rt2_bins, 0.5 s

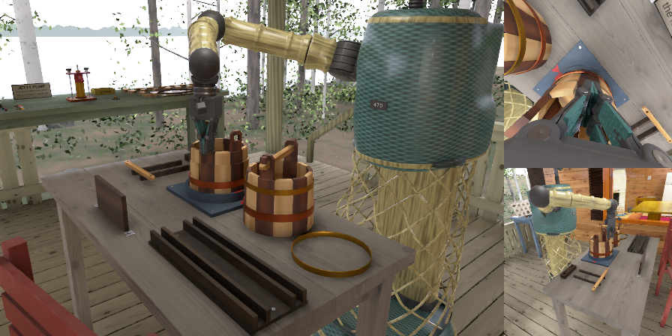R 682 -242 957, -1 0 -100, 48 -87 0, 0. Base. Camera 1326 688 1271, -62 -71 -32, -75 66 1

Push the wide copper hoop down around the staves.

0 128 127 139 128 127 127 255 128 128 128
